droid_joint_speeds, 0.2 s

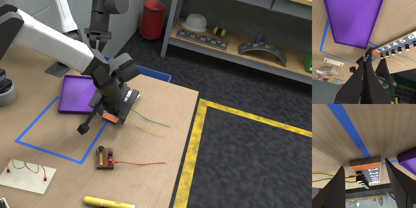R joints 49 32 91 28 71 -32, 355 85 14, 6 56 -83, -100 7 -2, 75. L joints 21 -30 127 60 67 -38, 234 191 128, 20 -49 -85, 90 44 -4, 3. Camera 615 -600 654, -15 78 -60, 93 32 18

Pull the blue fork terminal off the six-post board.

[0.00, 0.00, 0.00, 0.00, 0.00, 0.00, 0.00, 0.20, -0.12, 0.15, 0.26, -0.18, -0.57, 1.00]
